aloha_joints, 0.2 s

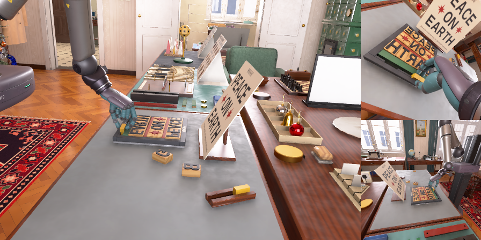R joints -16 49 28 126 58 -47 -30, 400 218 41, 1 0 -100, 100 -2 1, 18, tips 15 31 124, 24 63 125, 6 64 125, -10 41 59, -22 40 54. Torso joints 728. Base. Camera 624 -710 434, -3 93 -36, 100 5 5
[-0.285, 0.860, 0.490, 2.199, 1.007, -0.828, -0.528, 0.18, 0.015, 0.031, 0.124, 0.024, 0.063, 0.125, 0.006, 0.064, 0.125, -0.010, 0.041, 0.059, -0.022, 0.040, 0.054, 0.728, 0.000, 0.000, 0.000]

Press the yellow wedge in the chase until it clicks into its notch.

[-0.284, 0.812, 0.502, 2.220, 1.047, -0.813, -0.551, 0.20, 0.015, 0.030, 0.125, 0.024, 0.064, 0.125, 0.006, 0.064, 0.125, -0.010, 0.041, 0.062, -0.022, 0.040, 0.056, 0.728, 0.000, 0.000, 0.000]
